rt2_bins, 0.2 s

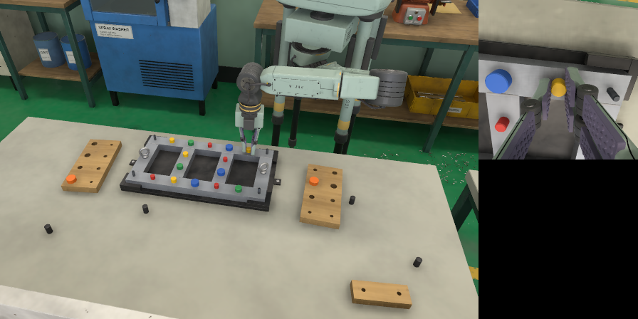R 541 -72 56, 0 0 -100, -39 92 0, 15. Base. Camera 1380 324 806, -67 -34 -66, -46 89 1

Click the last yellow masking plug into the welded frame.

0 128 128 128 128 127 128 192 128 128 128
